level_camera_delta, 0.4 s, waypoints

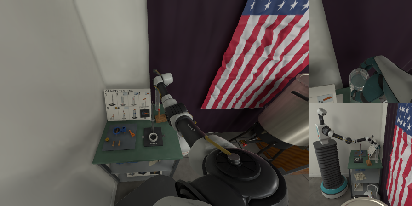R 33 514 779, -45 87 22, 44 0 90, 48, tips 15 15 124, 24 77 125, 6 78 126, -10 41 66, -22 39 60. Base. Head -33 42. Camera 799, 0 67 74, 100 0 0

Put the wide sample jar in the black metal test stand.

R500500500500500500482t502525494i499488498m500488496r500500497l501500497 B500500500
